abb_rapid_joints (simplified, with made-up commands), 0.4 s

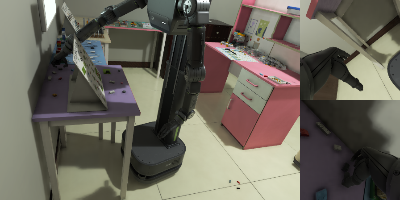R joints 45 44 -75 55 41 -27 46, 591 -382 773, 1 -1 -100, 99 -17 1, 23, tips 14 15 91, 14 63 92, 5 37 62, -9 34 55, -18 33 50. L joints -3 19 -113 33 -61 -65 160, 115 246 539, 22 9 -97, -97 8 -21, 81, tips 13 10 103, 18 -89 104, 3 -90 105, -11 -90 102, -24 -88 86. Torso joints 814. Base. Camera 781 972 1361, -49 -70 -51, -85 50 13
T_ROB_R: MoveAbsJ [45.4,43.7,-75.0,55.4,41.2,-26.6,46.1], v10, fine, tool0;
T_ROB_R: g_MoveTo 22.7;
T_ROB_R: Set_thumb [13.6,14.8,90.7];
T_ROB_R: Set_index [13.9,63.4,91.8];
T_ROB_R: Set_middle [5.0,36.8,62.1];
T_ROB_R: Set_ring [-8.7,33.9,55.3];
T_ROB_R: Set_little [-18.2,32.8,50.1];
T_ROB_L: MoveAbsJ [-2.5,18.6,-112.5,32.5,-61.2,-65.2,159.9], v10, fine, tool0;
T_ROB_L: g_MoveTo 80.6;
T_ROB_L: Set_thumb [12.7,10.4,103.3];
T_ROB_L: Set_index [17.7,-89.1,104.2];
T_ROB_L: Set_middle [3.3,-89.6,105.2];
T_ROB_L: Set_ring [-10.5,-90.1,102.1];
T_ROB_L: Set_little [-23.7,-87.9,85.7];
Set_torso [814.1];
Set_base [0.0,0.0,0.0];

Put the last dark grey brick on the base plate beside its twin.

T_ROB_R: MoveAbsJ [45.0,41.0,-75.5,50.8,42.6,-24.0,43.9], v50, fine, tool0;
T_ROB_R: g_MoveTo 22.6;
T_ROB_R: Set_thumb [13.9,15.3,90.8];
T_ROB_R: Set_index [13.8,63.2,92.6];
T_ROB_R: Set_middle [5.0,36.9,62.2];
T_ROB_R: Set_little [-17.3,33.0,49.9];
T_ROB_L: MoveAbsJ [-2.5,18.6,-112.5,32.5,-61.3,-65.2,160.0], v10, fine, tool0;
